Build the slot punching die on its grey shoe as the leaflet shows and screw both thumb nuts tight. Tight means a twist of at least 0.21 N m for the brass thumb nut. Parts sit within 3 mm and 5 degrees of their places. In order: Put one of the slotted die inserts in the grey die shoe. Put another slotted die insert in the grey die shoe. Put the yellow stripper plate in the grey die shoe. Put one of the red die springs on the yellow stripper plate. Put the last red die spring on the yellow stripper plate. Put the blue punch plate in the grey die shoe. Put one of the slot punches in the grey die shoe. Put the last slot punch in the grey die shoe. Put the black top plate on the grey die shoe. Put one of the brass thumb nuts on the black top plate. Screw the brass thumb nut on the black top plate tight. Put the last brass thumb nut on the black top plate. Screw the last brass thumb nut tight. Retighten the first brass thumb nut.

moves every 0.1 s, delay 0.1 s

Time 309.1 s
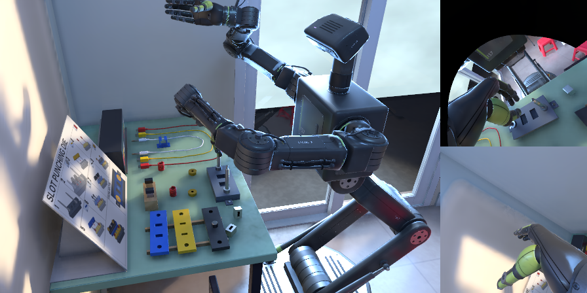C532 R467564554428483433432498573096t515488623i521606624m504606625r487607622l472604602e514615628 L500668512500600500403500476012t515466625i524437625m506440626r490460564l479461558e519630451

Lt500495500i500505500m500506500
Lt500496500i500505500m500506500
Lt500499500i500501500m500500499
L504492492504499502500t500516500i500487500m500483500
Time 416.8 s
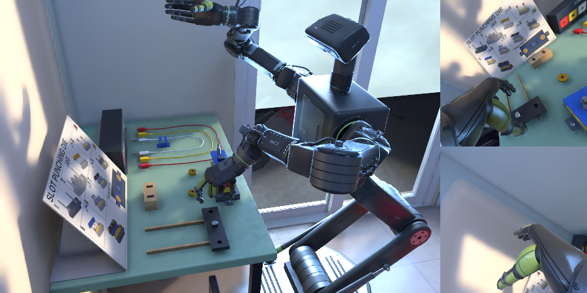C532 R468564553428483433432498573096t515488623i521606624m504606625r487607622l472604602e514614628 L494679468494600499597506522074t515498625i524408626m506409626r490460566l479461560e556611409

L498522483
L500518493
L501510498
L501504499
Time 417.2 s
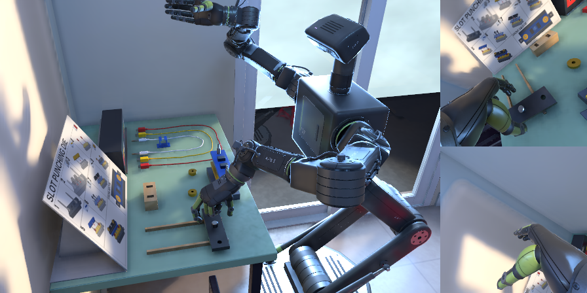C532 R468564553428483433432498573096t515488623i521606624m504606625r487607622l472604602e514615628 L494688461500600498597500522074t515498625i524408626m506409626r490460566l479461560e558616406

hold
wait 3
L501499501
hold
L501499501
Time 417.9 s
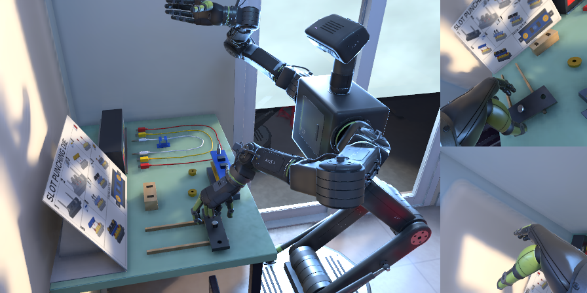C532 R468564553428483433432498573096t515488623i521606624m504606625r487607622l472604602e514615628 L494688461500600498597501522074t515498625i524408626m506409626r490460566l479461560e558617405

hold
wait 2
L501507500t500496500i500504500m500505500
L502514500
L502517500500500499500t500496500i500504500m500505500
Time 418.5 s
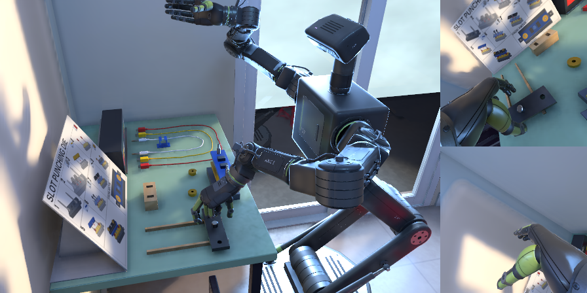C532 R468564553428483433432498573096t515488623i521606624m504606625r487607622l472604602e514614628 L494690461500600498597501522072t515497625i524409626m506410626r490460566l479461560e557618406

L501514500t500496500i500504500m500505500
L501510500t500496500i500504500m500505500
L501506500t500496500i500504500m500505500e497500502
Lt500496500i500504500m500506500
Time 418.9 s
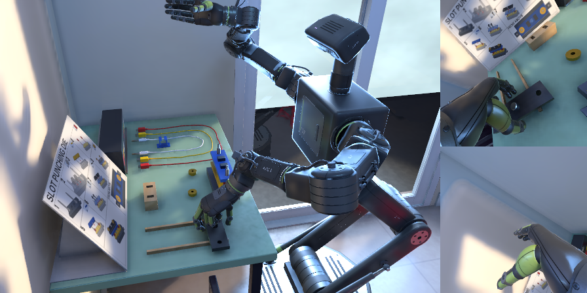C532 R468564553428483433432498573096t515488623i521606624m504606625r487607622l472604602e514615628 L494696461501600498597500522061t515492625i524415626m506417626r490460566l479461560e555621406

L500500500t500496500i500504500m500506500
Lt500496500i500505500m500506500
Lt500496500i500505500m500500499
Lt500496500i500505500
